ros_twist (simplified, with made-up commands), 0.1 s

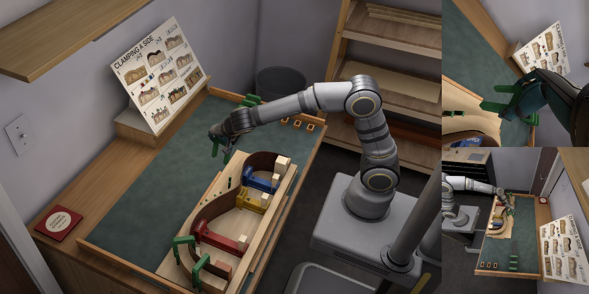R 536 59 206, -6 -25 -97, 97 -25 0, 39, tips 13 5 105, 13 75 105, 5 38 53. Base. Camera 125 910 1105, 31 -65 -69, -90 -44 1

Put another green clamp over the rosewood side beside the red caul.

twist: {linear: {x: -0.044, y: 0.217, z: 0.043}, angular: {x: -0.05, y: 0.06, z: -0.21}}
gripper: {position: 0.024}
thumb: {thumb_x: 0.000, thumb_y: 0.000, thumb_z: 0.000}
index: {index_x: 0.000, index_y: 0.000, index_z: 0.000}
middle: {middle_x: 0.000, middle_y: 0.000, middle_z: 0.000}
cmd_vel: {linear: {x: 0.000, y: 0.000}, angular: {z: 0.00}}
